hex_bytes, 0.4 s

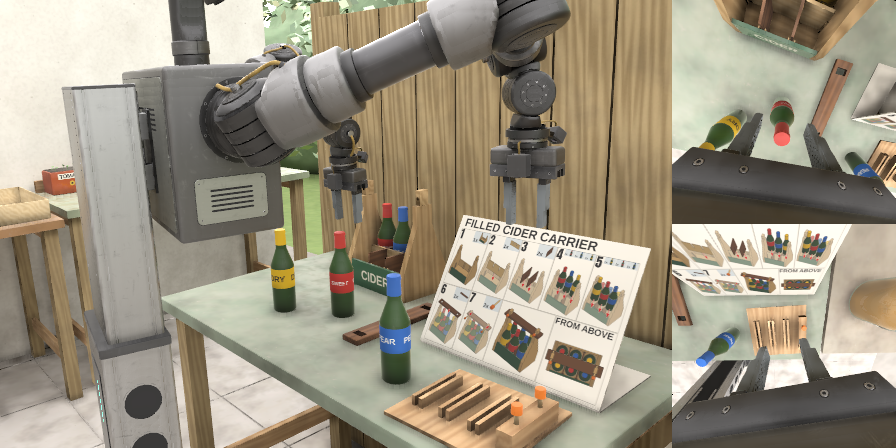R 310 252 1025, 1 100 -1, 79 -1 -62, 42. L 15 345 1506, 4 100 4, 66 0 -75, 58. Camera 592, -1 23 97, 100 5 0

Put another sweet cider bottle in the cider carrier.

8008008008008008009DC6C18207FB7F878B7E778A
